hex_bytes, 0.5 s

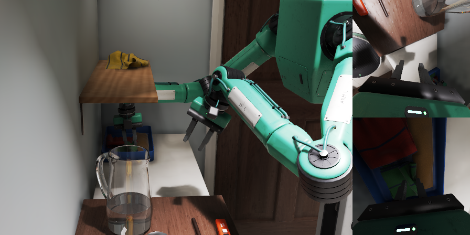R -172 568 1467, 10 100 1, 99 -10 10, 26. L 62 395 1045, -39 91 17, -84 -43 33, 40. Base. Camera 618, 1 30 96, 100 -2 0

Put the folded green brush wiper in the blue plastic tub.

80184A7F88688027FED8F800800800800800800A1E800800800
